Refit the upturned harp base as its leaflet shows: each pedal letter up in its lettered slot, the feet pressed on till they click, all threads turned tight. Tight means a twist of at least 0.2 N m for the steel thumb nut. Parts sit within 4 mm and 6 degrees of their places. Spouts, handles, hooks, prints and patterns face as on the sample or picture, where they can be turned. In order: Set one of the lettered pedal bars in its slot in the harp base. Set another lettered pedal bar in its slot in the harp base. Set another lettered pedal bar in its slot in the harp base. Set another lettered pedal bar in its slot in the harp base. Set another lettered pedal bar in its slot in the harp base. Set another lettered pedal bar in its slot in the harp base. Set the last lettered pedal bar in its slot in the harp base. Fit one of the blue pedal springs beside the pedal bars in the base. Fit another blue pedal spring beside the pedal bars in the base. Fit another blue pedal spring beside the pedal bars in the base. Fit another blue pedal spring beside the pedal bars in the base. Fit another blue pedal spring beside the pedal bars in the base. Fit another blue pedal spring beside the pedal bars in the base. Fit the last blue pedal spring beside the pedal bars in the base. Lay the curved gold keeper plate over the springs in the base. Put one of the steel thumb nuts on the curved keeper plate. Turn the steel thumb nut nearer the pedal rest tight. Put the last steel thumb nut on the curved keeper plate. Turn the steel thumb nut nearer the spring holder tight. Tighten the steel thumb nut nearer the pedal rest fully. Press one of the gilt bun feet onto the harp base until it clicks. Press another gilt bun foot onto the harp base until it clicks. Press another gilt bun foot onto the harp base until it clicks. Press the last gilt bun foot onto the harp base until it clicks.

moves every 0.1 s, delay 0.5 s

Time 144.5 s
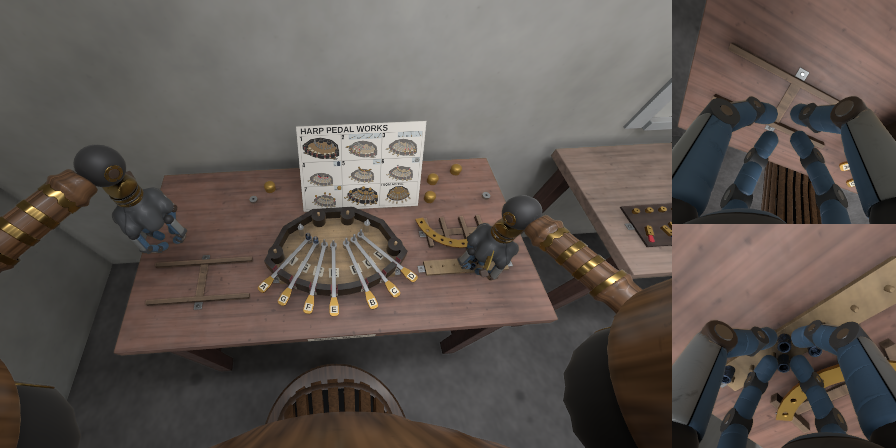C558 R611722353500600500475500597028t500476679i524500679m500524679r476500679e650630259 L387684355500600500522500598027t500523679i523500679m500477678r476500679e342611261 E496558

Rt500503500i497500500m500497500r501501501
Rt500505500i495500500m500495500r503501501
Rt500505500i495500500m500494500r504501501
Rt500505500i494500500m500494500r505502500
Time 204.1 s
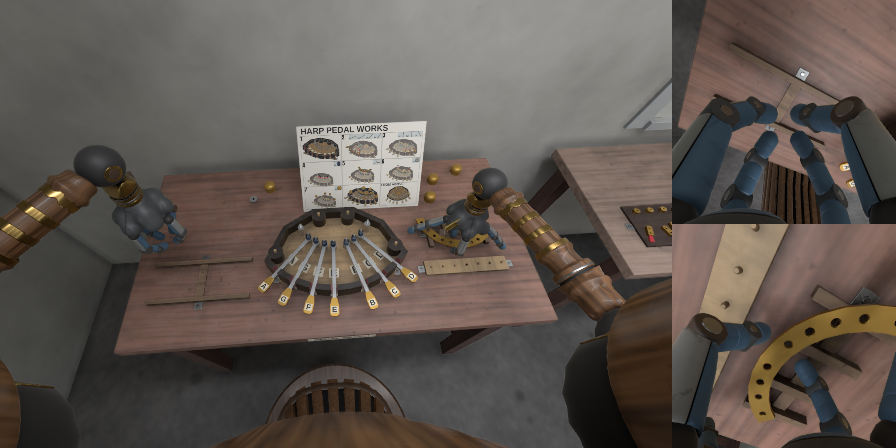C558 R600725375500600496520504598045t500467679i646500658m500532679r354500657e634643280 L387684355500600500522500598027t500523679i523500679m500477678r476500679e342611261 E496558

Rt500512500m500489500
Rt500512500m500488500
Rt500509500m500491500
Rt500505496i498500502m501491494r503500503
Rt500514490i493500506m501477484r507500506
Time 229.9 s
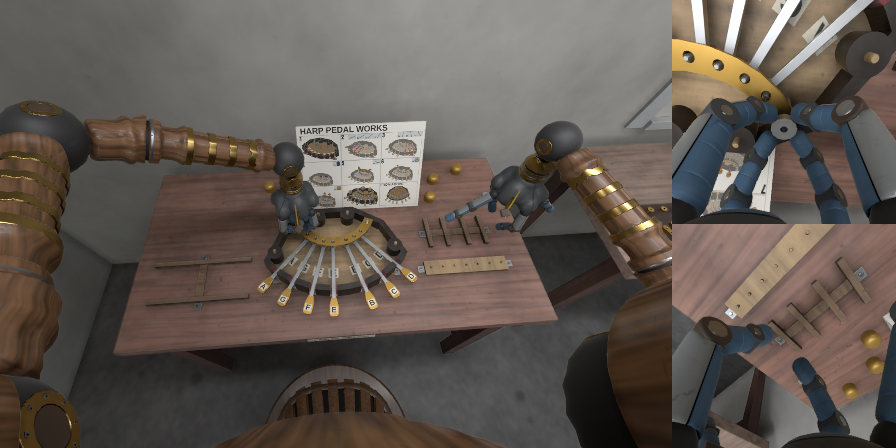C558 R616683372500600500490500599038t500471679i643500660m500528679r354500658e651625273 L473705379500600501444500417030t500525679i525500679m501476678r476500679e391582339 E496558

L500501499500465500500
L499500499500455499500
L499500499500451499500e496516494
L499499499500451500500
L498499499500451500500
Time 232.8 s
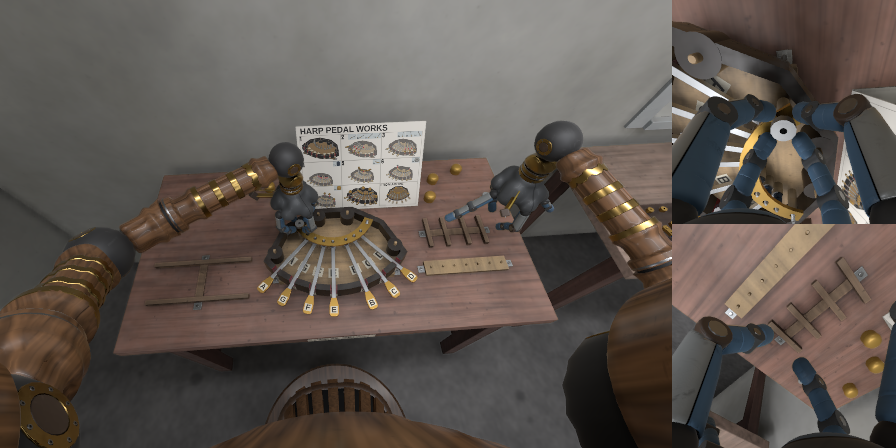C558 R616683372500600500490499599038t500471679i643500660m500528679r354500658e651625274 L473705379501600500423500564033t500527679i526500679m500474679r473500679e390631314 E496558

hold
hold
Lt500496500i495500500m500504500r505500500
Lt500495500i494500500m500505500r506500500
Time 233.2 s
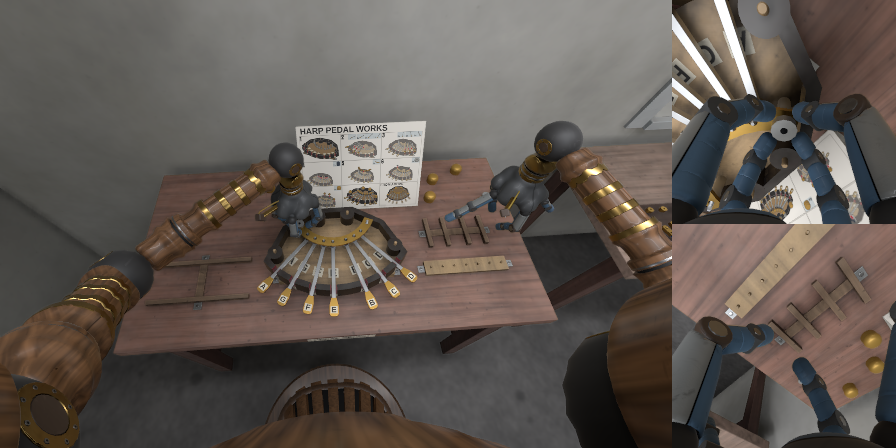C558 R616683372500600500490499599038t500471679i643500660m500528679r354500658e651625274 L473705379501600500400501502033t500527679i526500679m500474679r474500679e396642307 E496558

Lt500495500i494500500m500505500r506500500
Li498500499m500506499r506500499
Lt500498499i495500497m500503498r504500498
Lt500495497i490500495m500508496r509500495
Lt500493496i487500494m500511494r511500494
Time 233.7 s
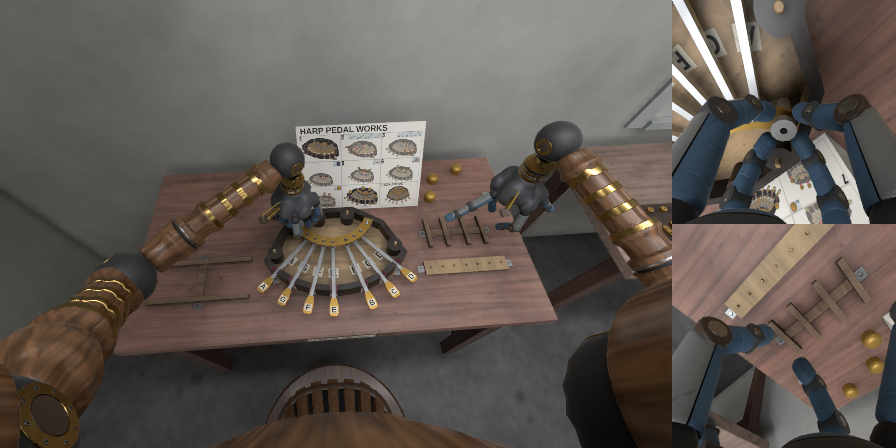C558 R616683372500600500490500599038t500471679i643500660m500528679r354500658e651625274 L473705379500600500400500495032t500526679i525500679m500474679r474500679e398643307 E496558

Lm500509495
L499499499501503500500r510500495
L499499499501514500500i489500495
L499499499500526500500
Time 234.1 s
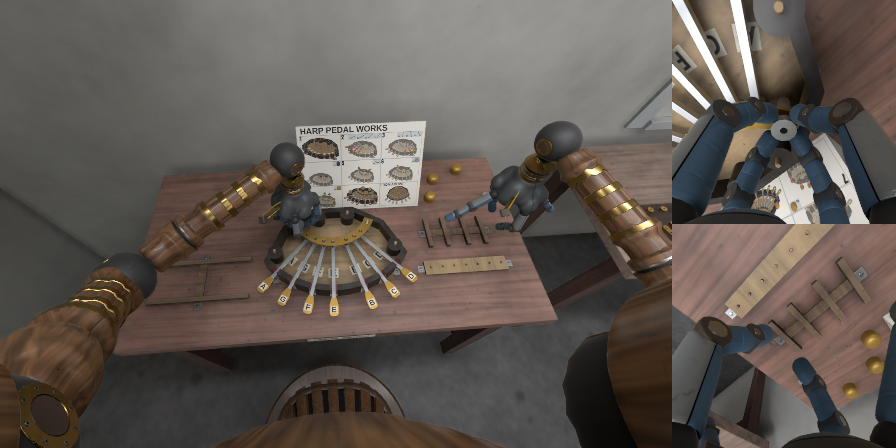C558 R616683372500600500490499599038t500471679i643500660m500528679r354500658e651625274 L473705379500600500400500495025t500523679i523500680m500478679r478500680e398643307 E496558

L499499499500540500500i488500494m500510495r511500494
L499499499500550500500t500493496i486500493m500511494r512500493
L499499499500553500500t500492496i485500493m500512494r514500493
L499499499500553500500i485500492m500513494
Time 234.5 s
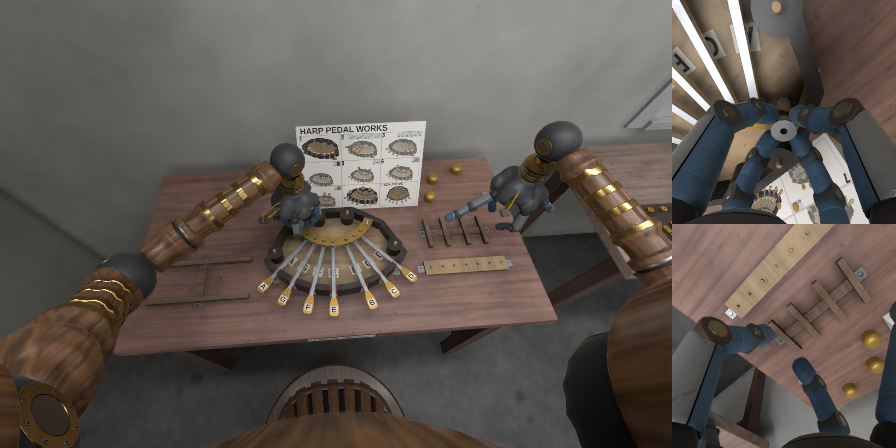C558 R616683372500600500490499599038t500471679i643500660m500528679r354500658e651625274 L473705379500600501400500500023t500522678i522501679m500479678r479500679e398643307 E496558

L499498499500552500500
L499498499500552500500
L499499499500551499500e495478514
L499499499499551499500
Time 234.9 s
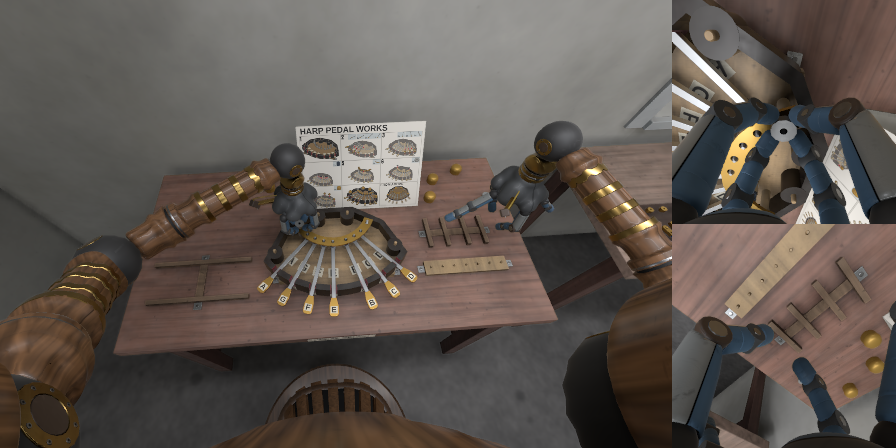C558 R616683372500600500490499599038t500471679i643500660m500528679r354500658e651625274 L473705379500600501420499559023t500521678i522501679m500479678r479500679e393635312 E496558

L499498499500551500500
L499499499500551500500
L499499499500551500500e500480512
L499498499500551500500
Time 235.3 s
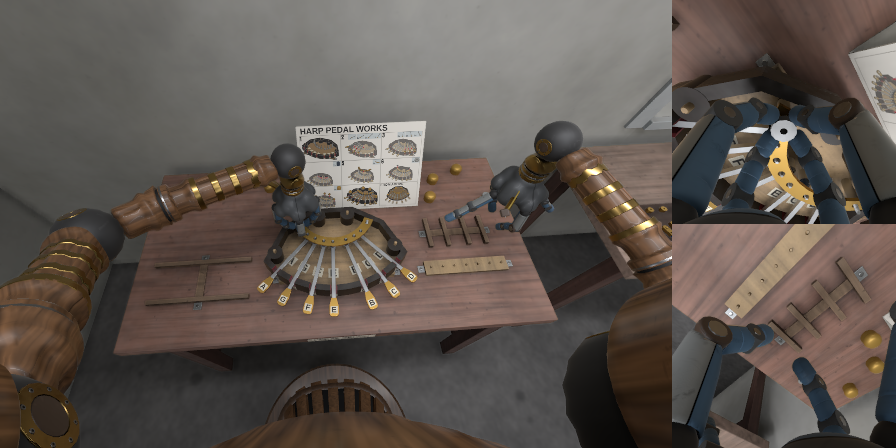C558 R616683372500600500490499599038t500471679i643500660m500528679r354500658e651625274 L473705379499600501486499599023t500521678i521501679m500479679r479500679e388623319 E496558

L499498499500550500500
L499499500500549500500
L499498499500549499500e502483509
L499498499500549499500i486499493r514501493
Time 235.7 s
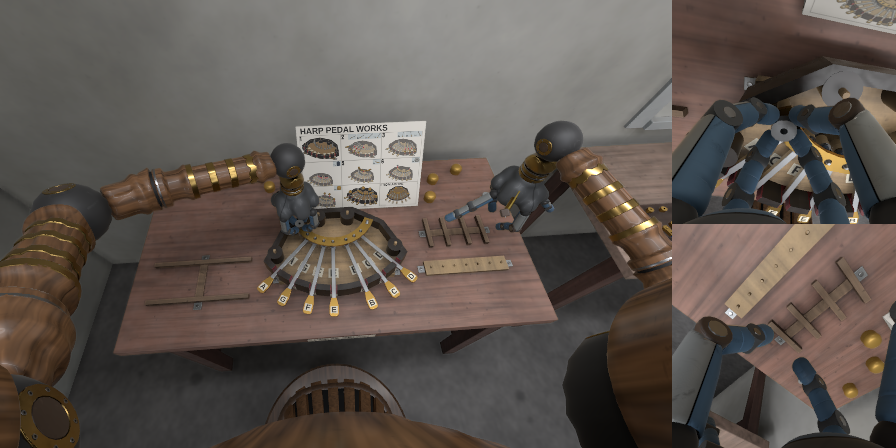C558 R616683372500600500490499599038t500471679i643500660m500528679r354500658e651625274 L473705379500600500560500580023t500521678i521501679m500479679r479500679e386613325 E496558

L499499499500549500500
L500498499500548500500
L500498499500548500500e506487508
L499499499500549500500
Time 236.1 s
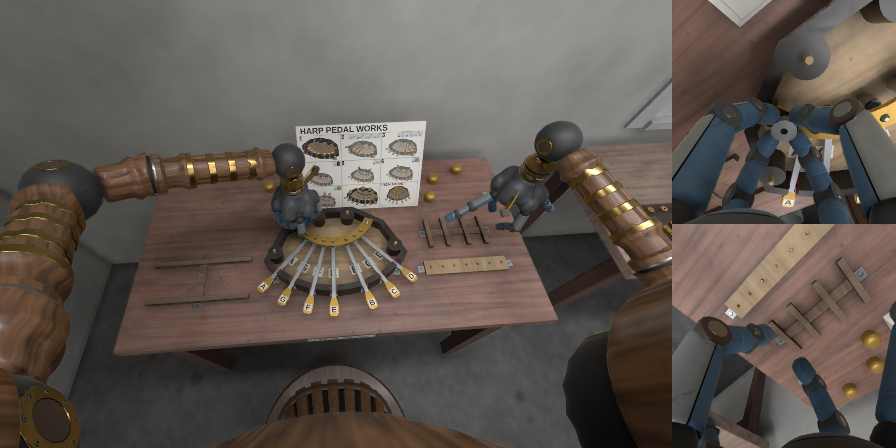C558 R616683372500600500490499599038t500471679i643500660m500528679r354500658e651625274 L473705379500600500599500517023t500521678i521501679m500479679r479500679e386603330 E496558

L499498499500549500500
L499498499500549500500
L500499499500549500500e506489506
L500498499500548500500
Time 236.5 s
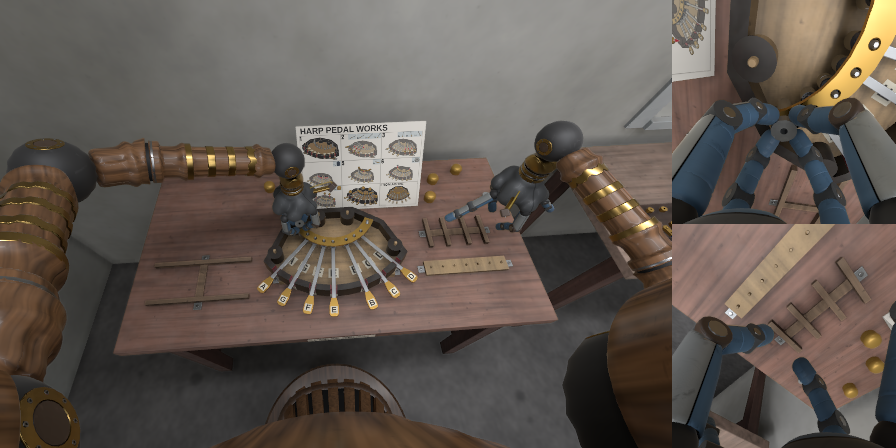C558 R616683372500600500490500599038t500471679i643500660m500528679r354500658e651625273 L473705379500600500584500446023t500521678i521500679m500479679r479500679e387595334 E496558

L499498499500548500500
L499498499500549500500
L499498499500549500500e506491505
L499498499500545500500
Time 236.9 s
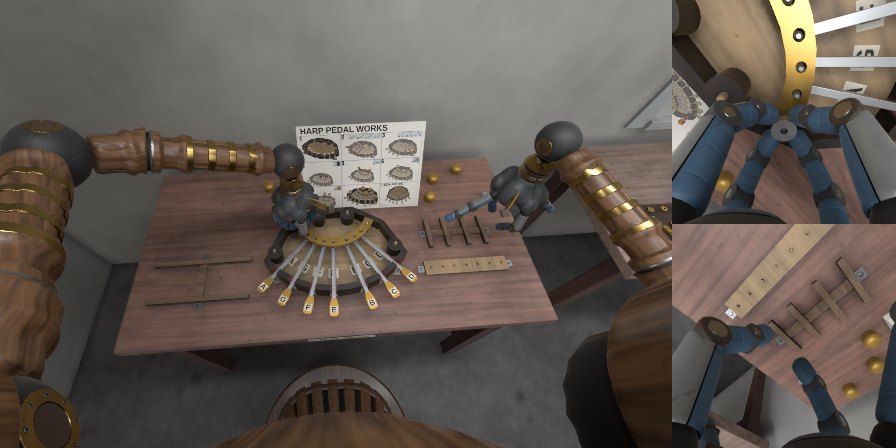C558 R616683372500600500490500599038t500471679i643500660m500528679r354500658e651625273 L473705379500600501525501403023t500522678i521501679m500479679r479500679e389589337 E496558

L499498499500536500500
L499498499500524500500
L499498499500511500500
Lt500493497i488500494m499510495r512501494
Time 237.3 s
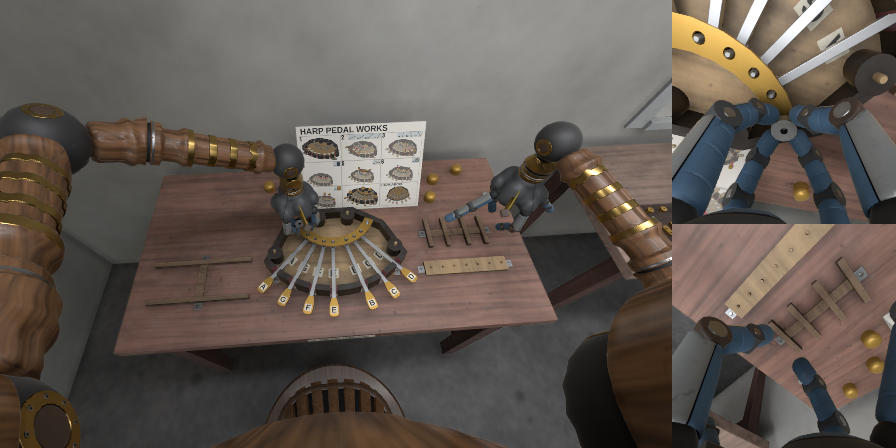C558 R616683372500600500490500599038t500471679i643500660m500528679r354500658e651625273 L473706379500600501453501412023t500522678i521500679m500479679r479501679e391583339 E496558

Lt500494497i490500495m499508496r510501495
hold
hold
hold
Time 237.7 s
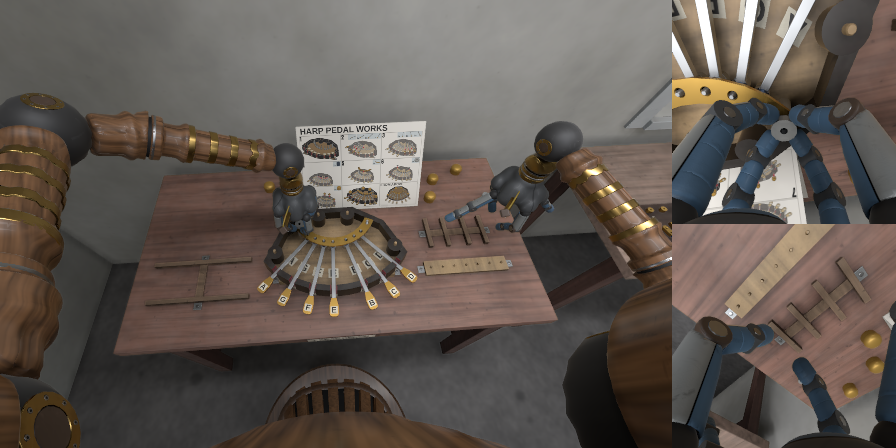C558 R616683372500600500490500599038t500471679i643500660m500528679r354500658e651625273 L473706379500600500418500443023t500522678i521500679m500479679r479501679e392580340 E496558

hold
L499497499
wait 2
Lt500494497i490500495m500508496r509501495
Lt500498499i496500498m500503498r504500498
Lt500501500i501500500m500499500r499500500
Lt500501500i501500500m500499500r499500500
Lt500502500i502500500m500498500r498500500
Lt500502500m500498500r498500500
Lt500503500i503500500m500497500r497500500
Lt500501500m500497500r496500500
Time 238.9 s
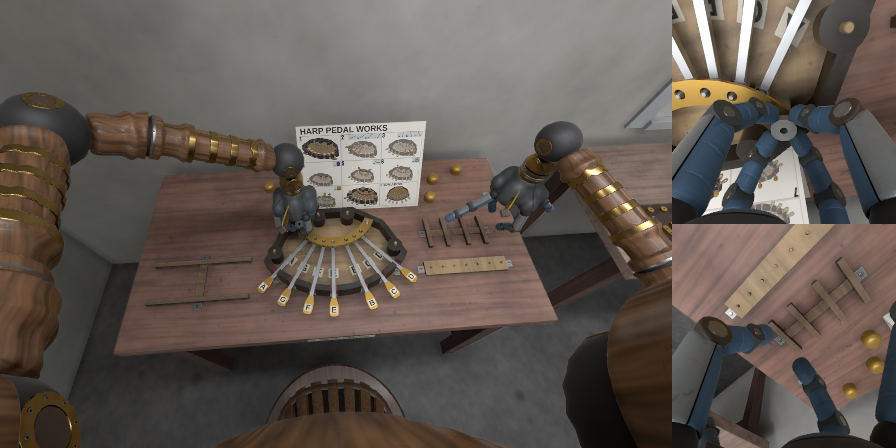C558 R616683372500600500490500599038t500471679i643500660m500528679r354500658e651625273 L473705379500600500418500443025t500522679i522501680m500478679r479500679e392580340 E496558

Lt500501500i502500500r497500500
Li501500499
L500500498500499500500
L500499498500490500500
L499499499500478500500i500499500
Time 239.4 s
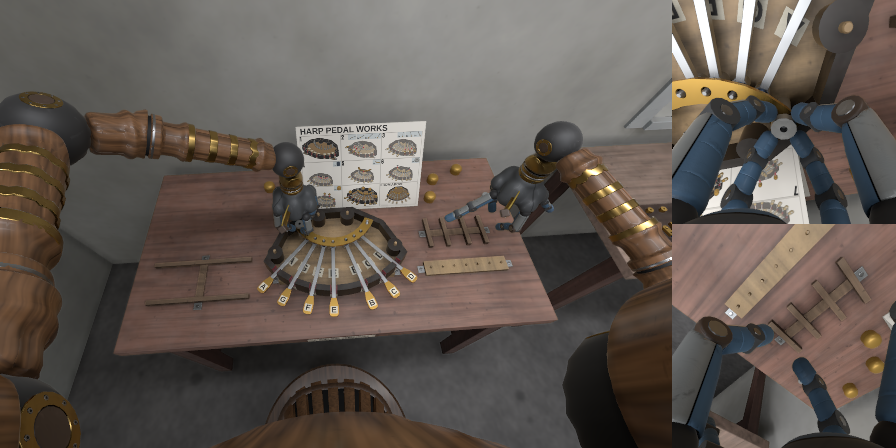C558 R616683372500600500490499599038t500471679i643500660m500528679r354500658e651625273 L473705379500600500418500443030t500525679i525501680m500476679r476500679e392580340 E496558

L499499499500466500500e498512497
L499499499500456500500
L499500498500452500500
L499499499501452500500
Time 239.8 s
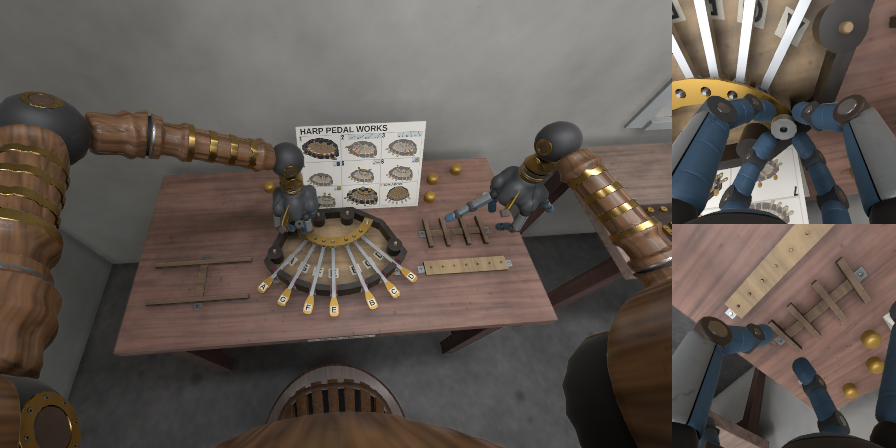C558 R616683372500600500490500599038t500471679i643500660m500528679r354500658e651625273 L473705379500600500418500443033t500526679i527501679m500474679r473500679e392580340 E496558

L499499499501451500500
L499500498500451499500e496516494
L499500499500452499500
L498499499500452500500
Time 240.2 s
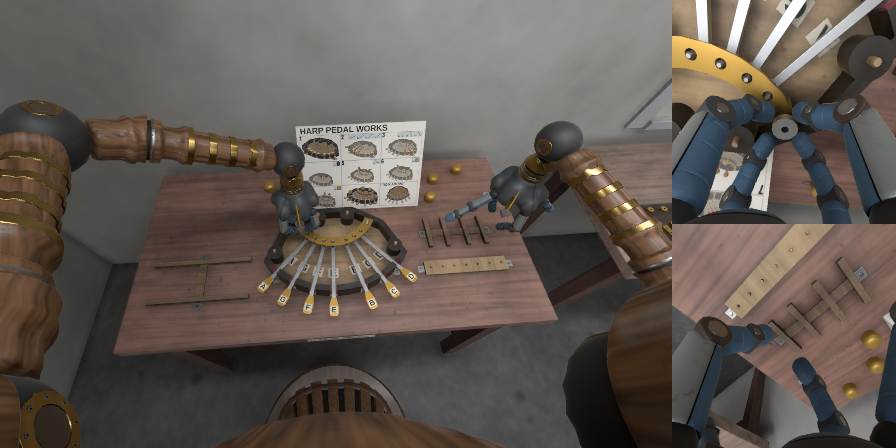C558 R616683372500600500490499599038t500471679i643500660m500528679r354500658e651625273 L473705379500600500455500411033t500526679i527500679m500474679r473500679e391583339 E496558

L500499499500451500500e497517493
L500499498500451500500
L499499498501451500500
L499499499501452500500
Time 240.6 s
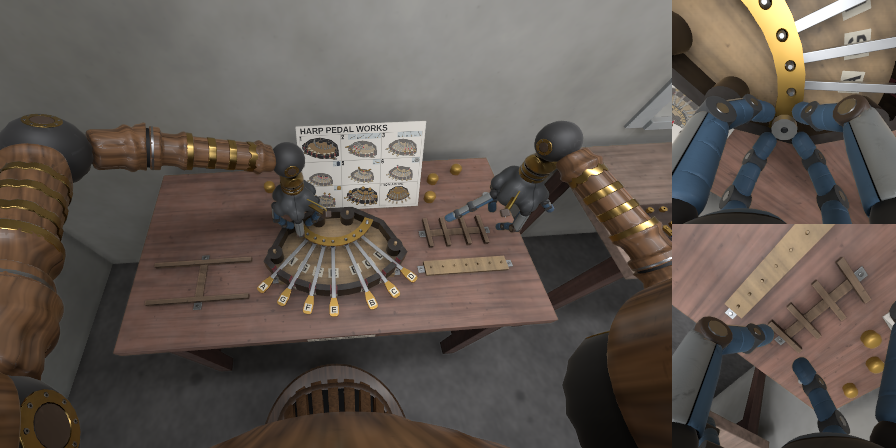C558 R616683372500600501490499599038t500471679i643500660m500528679r354500658e651625273 L473705379500600500527500404033t500526679i527500679m500474679r473500679e389588337 E496558

L499500499500452499500e498520491
L499500499500452499500
L499499499500451500500
L499499499500451500500e502521491
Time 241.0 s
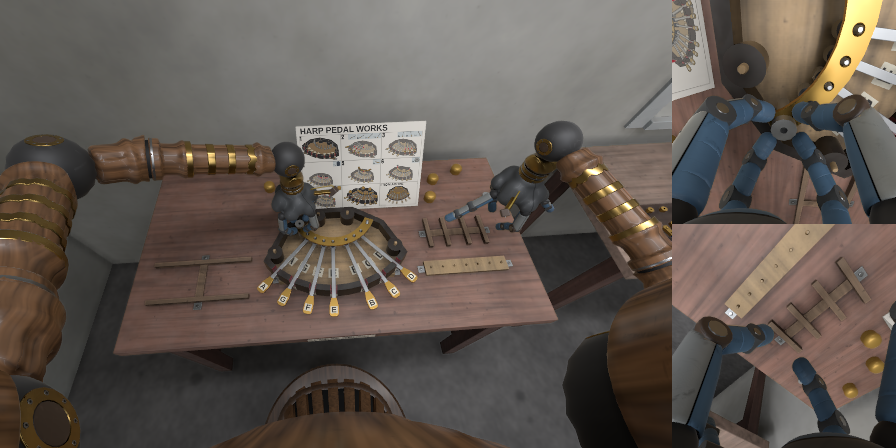C558 R616683372500600500490499599038t500471679i643500660m500528679r354500658e651625273 L473705379500600500585500447033t500526679i527500679m500474679r473500679e387595334 E496558

L500500498500450500500
L500500499501449500500
L499499499501449500500
L499499499500449500500e505524489
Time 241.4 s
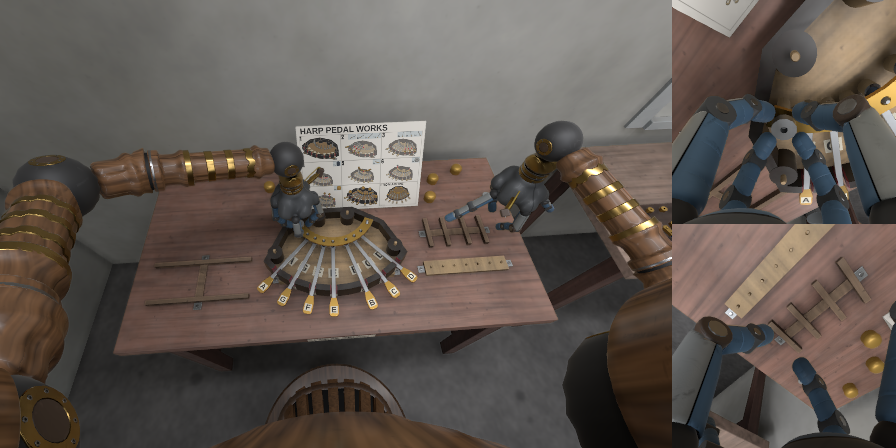C558 R616683372500600500490499599038t500471679i643500660m500528679r354500658e651625273 L473705379501600500598499518033t500526679i527500679m500474679r473500679e386602330 E496558

L499499499500450500500
L499500498500450500500
L499499498500449500500
L500500499500449500500
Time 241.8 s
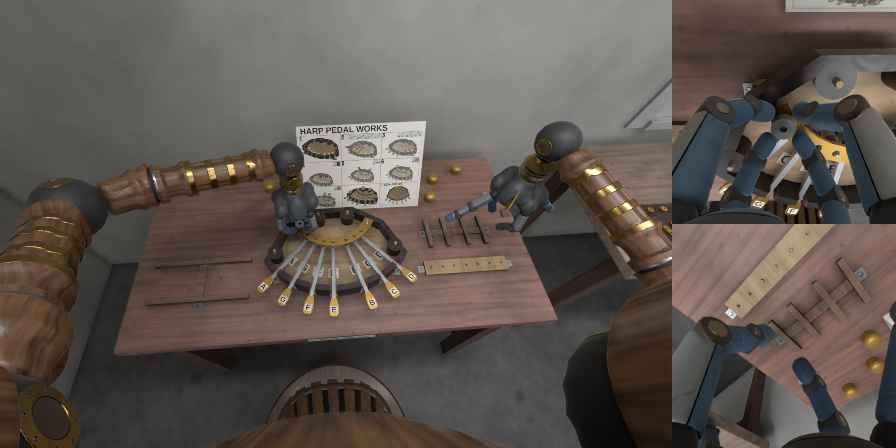C558 R616683372500600500490500599038t500471679i643500660m500528679r354500658e651625274 L473705379501600500558499581033t500526679i527500679m500474679r473500679e386611326 E496558

L500500499500448500500e513526486
L499499499500447500500
L499499499500447500500
L500500499500449500500
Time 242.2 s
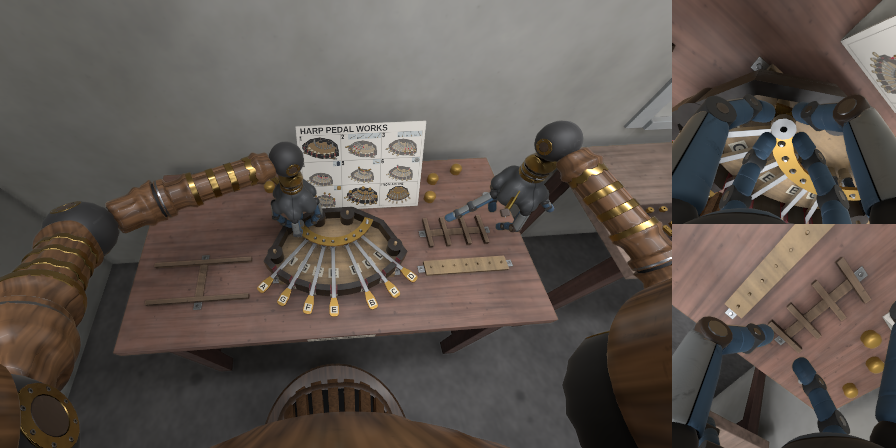C558 R616683372500600501490499599038t500471679i643500660m500528679r354500658e651625274 L473704379500600500485500599033t500526679i527500679m500474679r473500679e387621320 E496558

L500500498500459500500
L499500499500471501500
L499499499500485501500
hold
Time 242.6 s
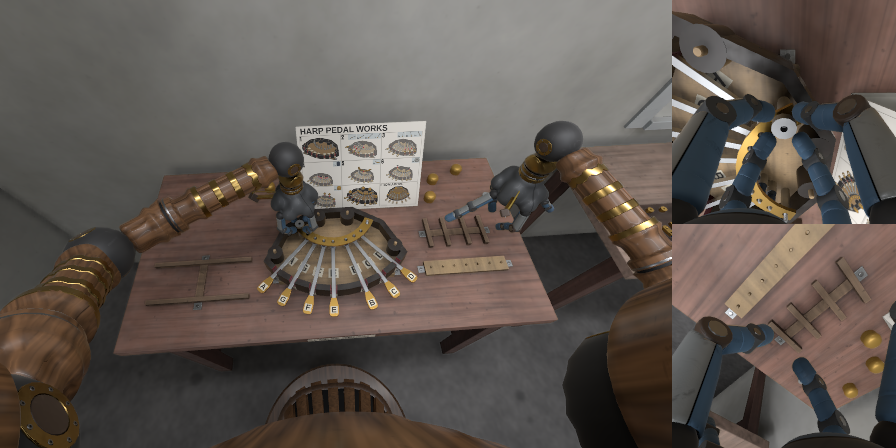C558 R616683372500600500490500599038t500471679i643500660m500528679r354500658e651625274 L473704379501600500419500558033t500526679i527500679m500474679r473500679e391633313 E496558

hold
Lt500496500i496500500m500504500r504500500
Lt500495500i495500500m500505500r506500500
Lt500495500i495500500m500506500r506500500
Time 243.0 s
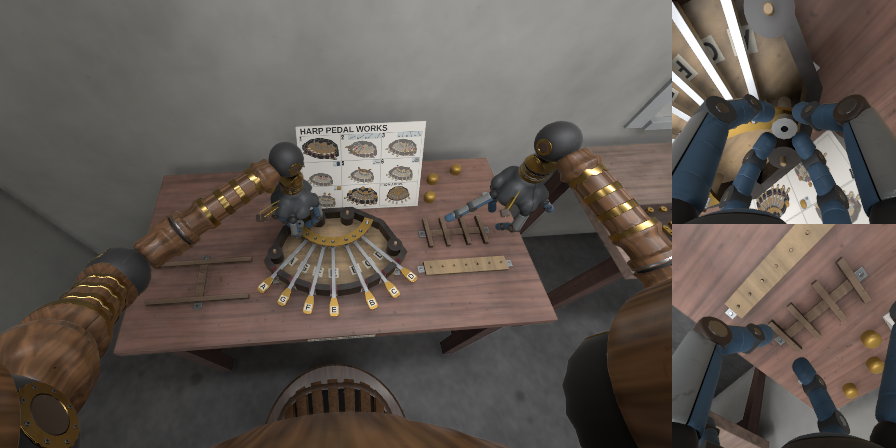C558 R616683372500600500490499599038t500471679i643500660m500528679r354500658e651625274 L473705379500600500400500499033t500526679i527500679m500474679r473500679e396641308 E496558

Lt500495500i494500500m500506500r507500500
L499500499t500499500i494500500m500503500r504500500
Lt500497498i497500498m500504498r505500497
Lt500494496i492500495m500509495r509500494
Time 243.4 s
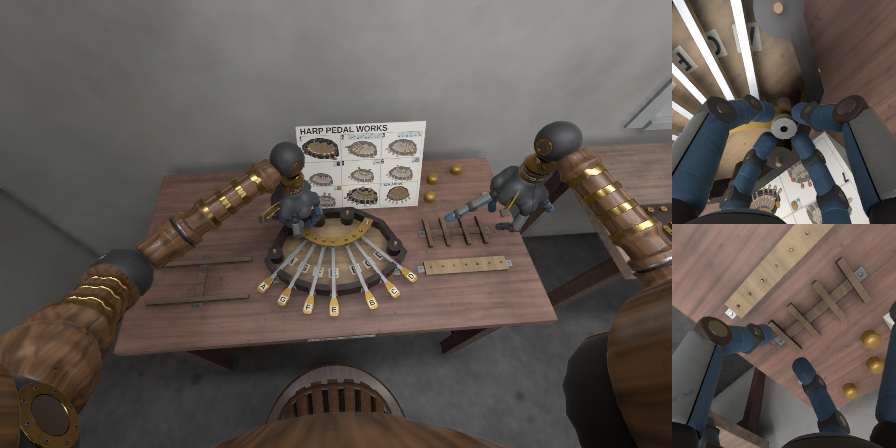C558 R616683372500600500490500599038t500471679i643500660m500528679r354500658e651625274 L473704379500600500400500496030t500524679i525500679m500475679r475500680e397641308 E496558

Lt500490495i488500492m500514492r514500492
L499499499500501500500t500490495i486500492m500514492r515500492
L499499499500504500500i487500493
L499499499501507500500
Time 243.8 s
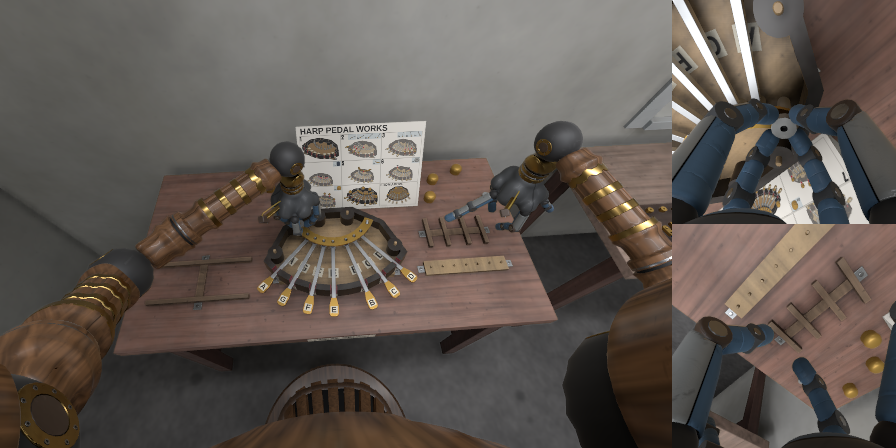C558 R616683372500600501490499599038t500471679i643500660m500528679r354500658e651625274 L473704379500600500400500496024t500522680i521500680m500478680r479500681e396641308 E496558

L499499499500499500500r514499493
hold
hold
hold
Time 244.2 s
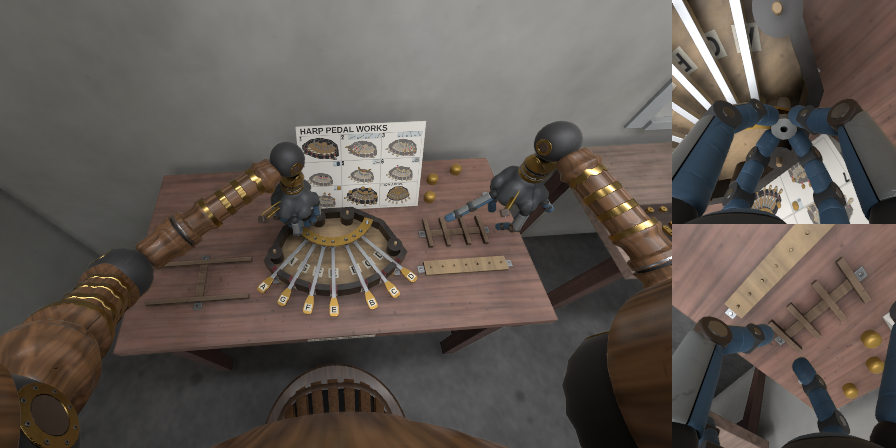C558 R616683372500600500490500599038t500471679i643500660m500528679r354500658e651625274 L473705379500600500400500497021t500521679i521500679m500480679r480501679e396641308 E496558

hold
Lt500493497i490500495m500510495r511500495
Lt500498499i497500498m500504498r504500498
Lt500501500i501500500m500499500r499500500
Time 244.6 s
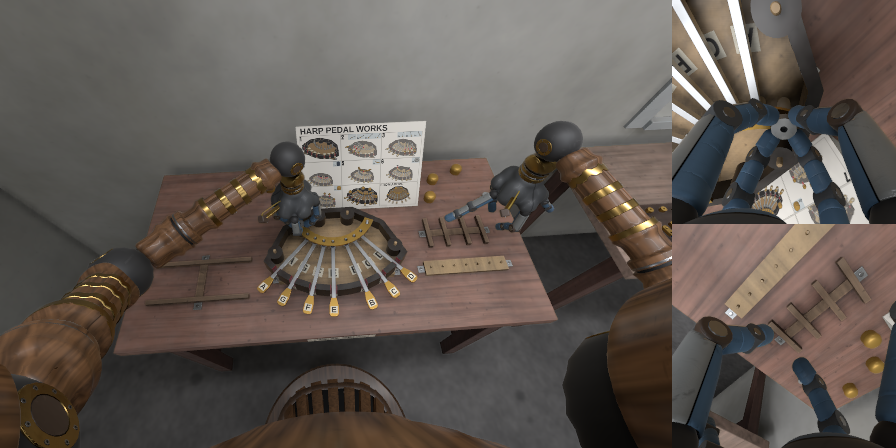C558 R616683372500600500490499599038t500471679i643500660m500528679r354500658e651625274 L473705379500600500400500498023t500521679i522500679m500479679r479500679e396641308 E496558

Lt500501500i501500500m500499500r499500500
Lt500502500i501500500m500498500r498500500
Lt500502500i502500500m500498500r498500500
Lt500504499i504500499m500496499r496500499
Li503500500m500497500
Lt500502500r497500500
hold
L499499499500498500500
L499500499500490500500
L499500498500481500500
L499500498500476500500
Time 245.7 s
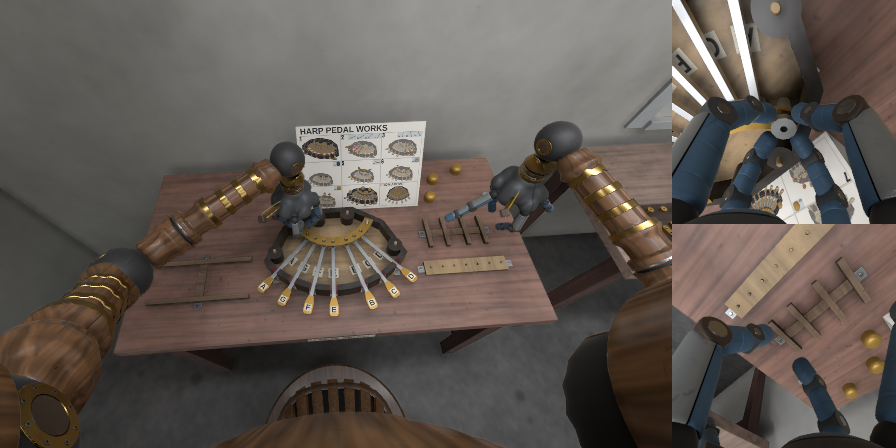C558 R616683372500600500490500599038t500471679i643500660m500528679r354500658e651625274 L473705379500600500400500498031t500526678i525500678m500475679r475500679e396641308 E496558

L499499499501477500500
L499500499501486500500
hold
hold
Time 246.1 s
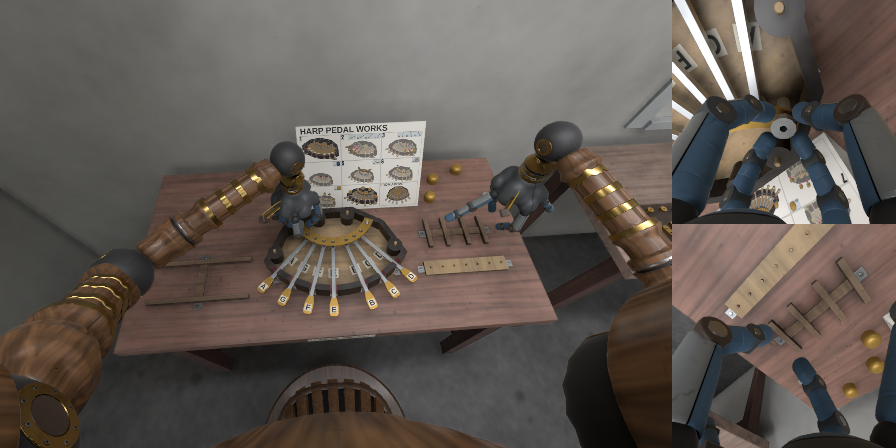C558 R616683372500600500490500599038t500471679i643500660m500528679r354500658e651625274 L473705379500600500400500491033t500526679i526500679m500474679r474500679e397642308 E496558

Lt500497500i497500500m500503500r503500500
Lt500495500i495500500m500505500r505500500
Lt500495500i495500500m500506500r506500500
Lt500495500i494500500m500506500r506500500
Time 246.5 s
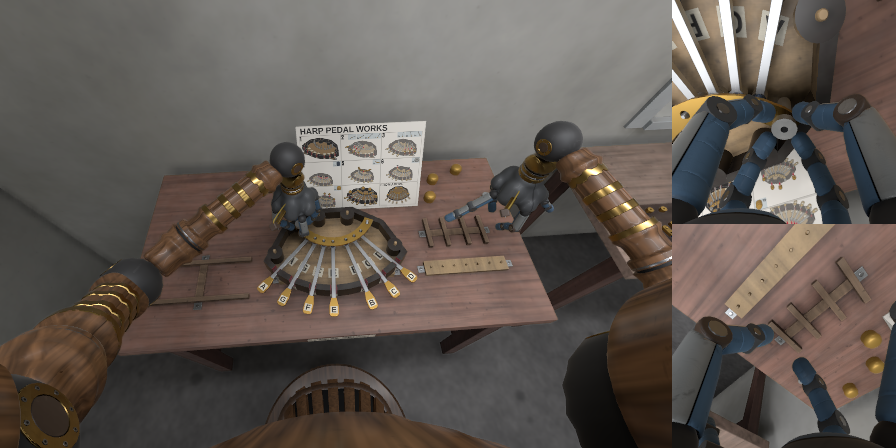C558 R616683372500600500490499599038t500471679i643500660m500528679r354500658e651625274 L473705379500600500408500462033t500526679i526500679m500474679r474500679e400646305 E496558

Lt500499499i498500499m500503499r502500499
Lt500495497i492500496m500508496r507500496
Lt500492495i487500493m500513492r512500493
Lt500489495i485500492m500516491r515500492
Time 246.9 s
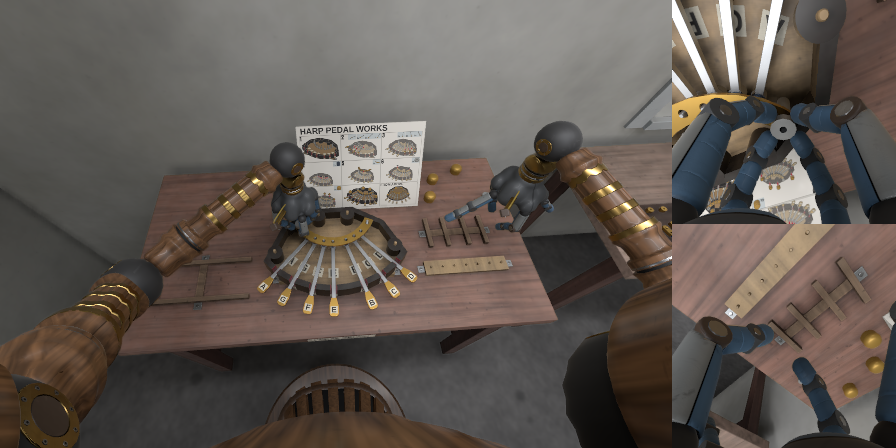C558 R616683372500600500490500599038t500471679i643500660m500528679r354500658e651625274 L473705379500600500408500462027t500523679i524500679m500476679r477500679e400646305 E496558

L499499499500502500500t500490495i485500492
L499499499500511500500
L499499499500523500500
L499499499500537500500
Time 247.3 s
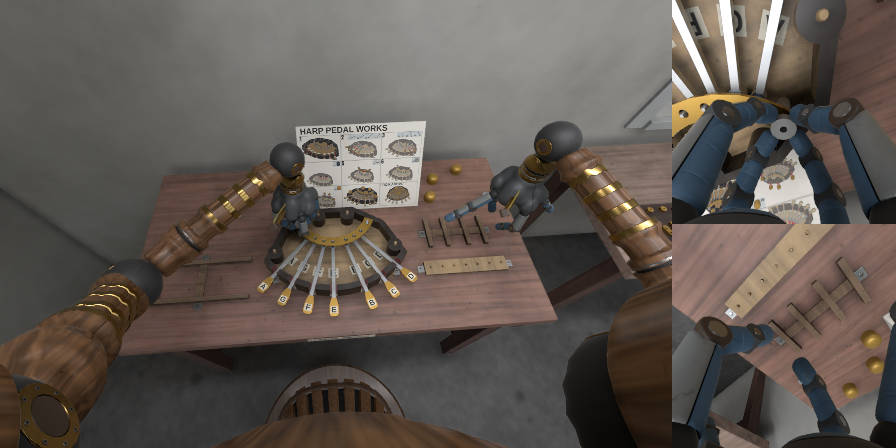C558 R616683372500600500490499599038t500471679i643500660m500528679r354500658e651625274 L473705379500600500408500462025t500522679i523500679m500478680r478500679e400646305 E496558

L499498499500548500500
L499498499500553500500
L499498499499554499500i486502492m502514492r514498492
L499498499499553499500
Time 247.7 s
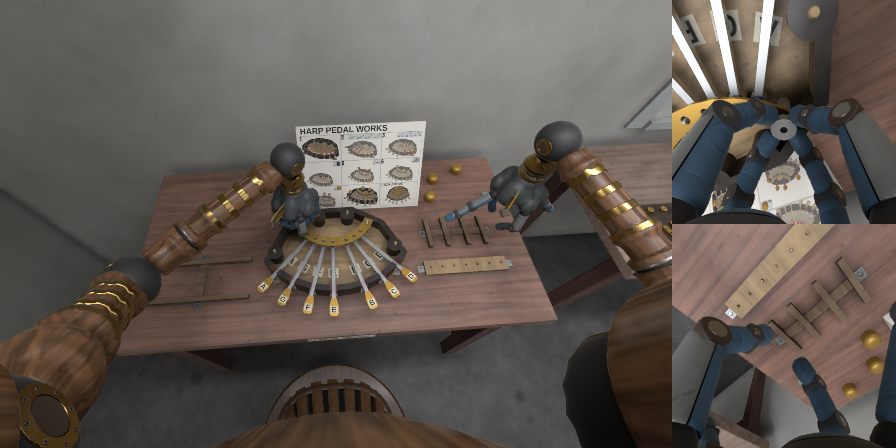C558 R616683372500600500490499599038t500471679i643500660m500528679r354500658e651625274 L473705379500600500404500473023t500521679i522499679m499478679r479501679e399645306 E496558

L499498499500552500500
L499498499500551500500
L499498499500551499500i486502493m503515493r514497493
L499498499500551499500
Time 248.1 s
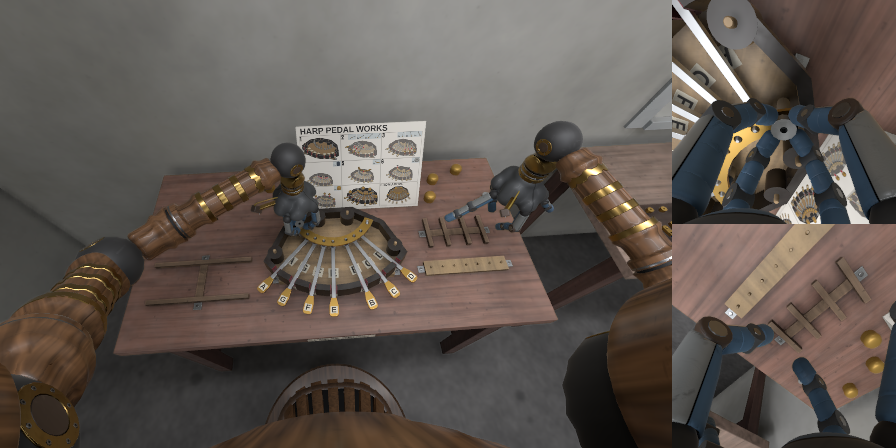C558 R616683372500600500490500599038t500471679i643500660m500528679r354500658e651625274 L473705379499600500410499544023t500521679i522499679m499479679r479501679e393636312 E496558

L499498499500551500500e498479513
L499498499500551500500
L499498499500551500500
L499498499500550500500
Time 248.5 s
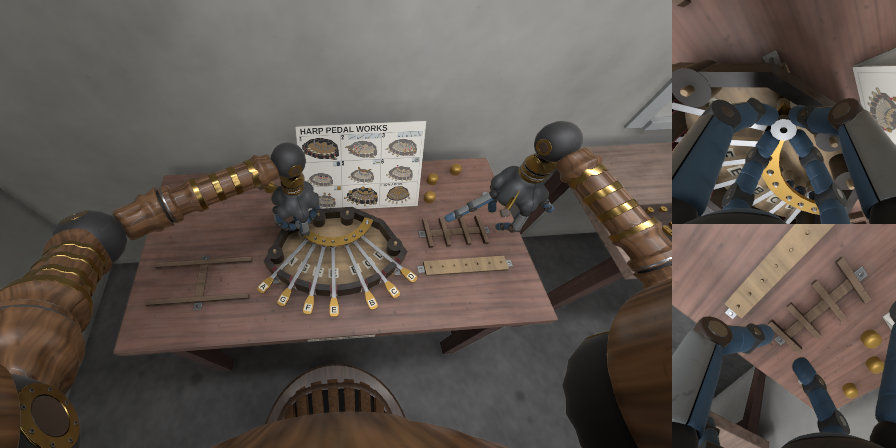C558 R616683372500600500490500599038t500471679i643500660m500528679r354500658e651625273 L473705379499600500468500595023t500521679i522499679m499478679r479501678e389624319 E496558

L499498499499549500500
L499498499499549500500e502483510
L499498499500549499500
L499498499500548499500
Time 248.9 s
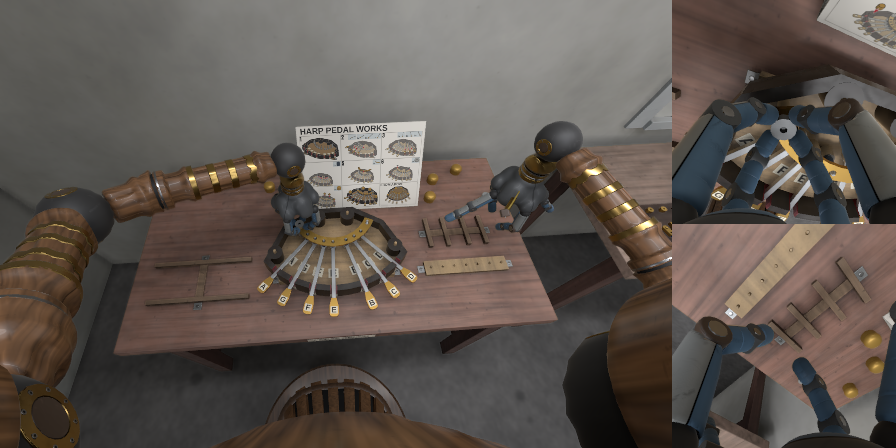C558 R616683372500600500490500599038t500471679i643500660m500528679r354500658e651625273 L473705379500600500544500590023t500521679i522500679m500478679r479500679e386614324 E496558

L499498499500548500500
L499498499500549500500
L499498499500549500500e505486508
L499498499500549500500
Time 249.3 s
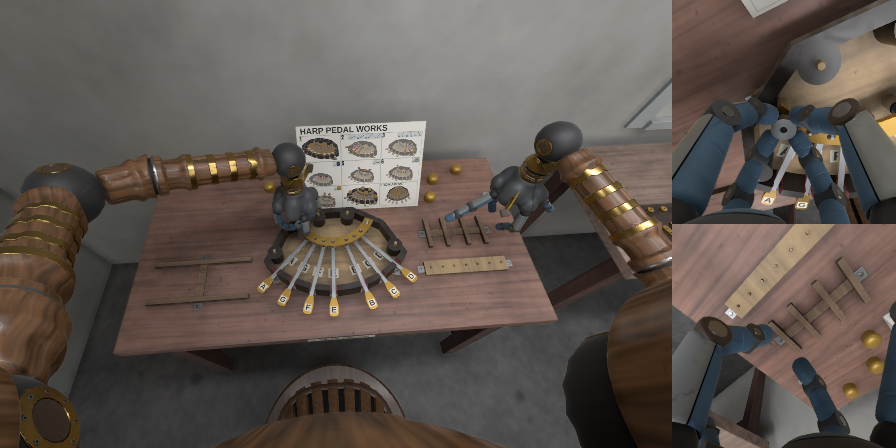C558 R616683372500600500490500599038t500471679i643500660m500528679r354500658e651625273 L473705379499600500594501535023t500521679i522500679m500478679r479500679e386605329 E496558

L499498499500549500500
L499498499500548500500
L499498499499548500500e506490506
L499498499499549500500
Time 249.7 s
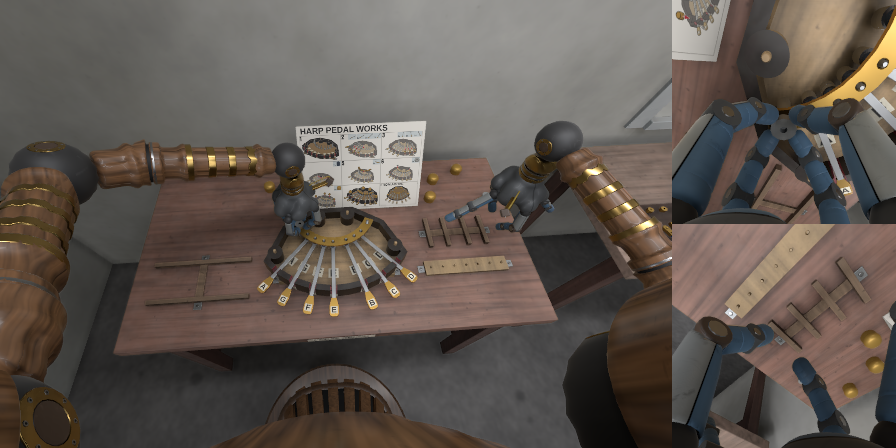C558 R616683372500600500490500599038t500471679i643500660m500528679r354500658e651625273 L473705379499600500593501463023t500521679i522500679m500478679r479500679e387596333 E496558

L499498499500549500500
L499498499500549500500i486500492r513499493
L500498499500546500500
L500498499500537500500
